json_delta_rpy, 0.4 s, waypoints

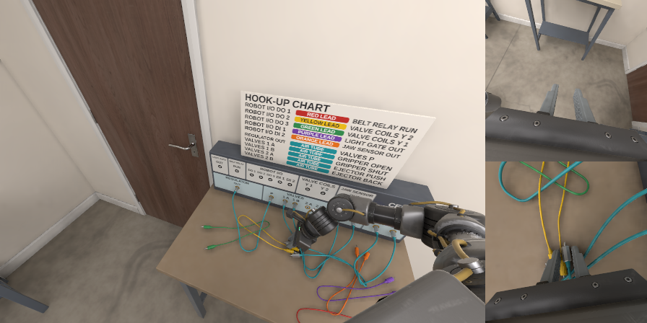R 424 -353 873, 25 26 -94, 73 -69 0, 23. L 118 644 1041, 47 50 -73, 73 -68 0, 30. Base. Head -21 40. Camera 128 -29 1626, 71 -28 -64, -36 -93 0

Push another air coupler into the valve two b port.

{"right": {"position": {"x": -1.0, "y": -2.7, "z": -5.0}, "rotation": {"roll": -0.4, "pitch": 0.3, "yaw": 0.2}}, "left": {"position": {"x": 0.8, "y": -0.9, "z": 0.6}, "rotation": {"roll": 0.1, "pitch": 0.0, "yaw": 0.0}}, "base": {"forward": 0.1, "left": 0.0, "turn_left": 0.0}}
